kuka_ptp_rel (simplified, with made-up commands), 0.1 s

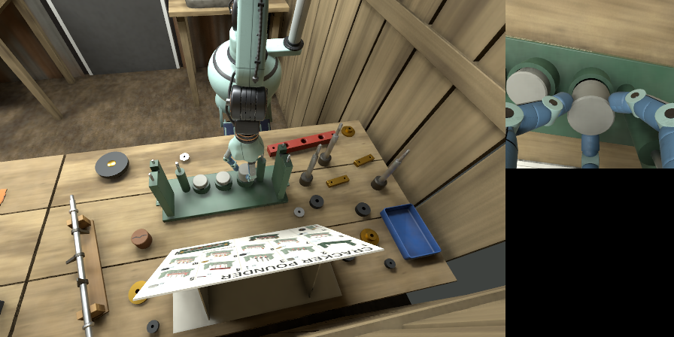R joints 11 28 102 2 40 -82, 467 -96 84, 0 -1 -100, 33 94 -1, 37, tips 0 -26 146, 23 14 146, -23 14 146. Torso joints 238. Base. Camera 872 -172 685, -55 13 -82, 18 98 4

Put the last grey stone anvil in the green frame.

PTP_REL {A1 -0.01, A2 0.26, A3 -0.01, A4 0.01, A5 -0.24, A6 0.00}
GRIP(22.5)
